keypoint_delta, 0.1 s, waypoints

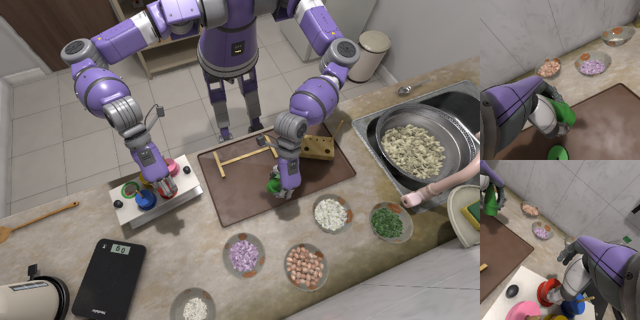R -224 668 265, 2 100 -3, 45 -4 -89, 63, tips 15 8 124, 23 86 125, 6 86 125, -10 40 66. L 102 752 273, -24 97 5, -35 -14 93, 33, tips 15 -22 124, 24 -70 125, 7 -70 125, -10 -43 56. Base. Camera 855, -2 90 44, 100 2 0

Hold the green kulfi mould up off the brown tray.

R545510509493499506496502497t500499500i500499500m500500500r500500500 L532481516451478485452486518t503471491i497515496m499515495r500501501 B500500500
